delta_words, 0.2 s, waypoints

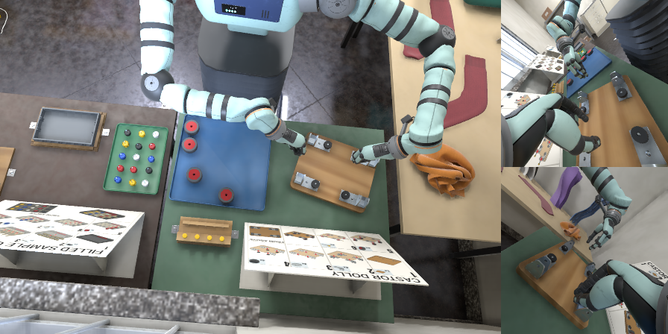R 201 976 393, 22 97 -10, 89 -24 -38, 0, tips 12 34 104, 18 42 105, 4 41 105. L 393 949 354, 0 100 0, 99 0 13, 18, tips 13 -18 104, 13 -60 105, 5 -37 62. Base. Camera 1065, 6 94 32, 100 -6 0

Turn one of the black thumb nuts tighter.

R right 23 down 34 near 2 ccw 3 tipright 1t500504499i500497499m500499500 L right 0 close 1t500499500i500500500m500500500
